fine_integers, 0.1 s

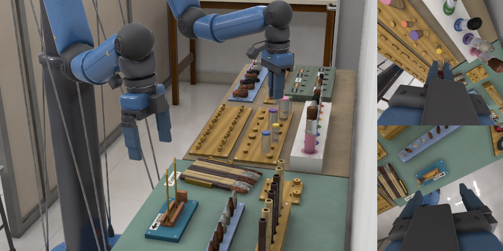R 520 -391 199, 12 0 -99, 0 -100 0, 94. L 562 134 160, 1 0 -100, 83 -57 1, 15. Base. Camera 1201 -1242 704, -52 76 -39, 83 56 -2
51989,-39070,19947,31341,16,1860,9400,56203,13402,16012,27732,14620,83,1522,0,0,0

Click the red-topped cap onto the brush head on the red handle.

52022,-39031,19942,31334,15,1859,9400,56666,17684,18708,28369,13423,8,9,10,-3,0
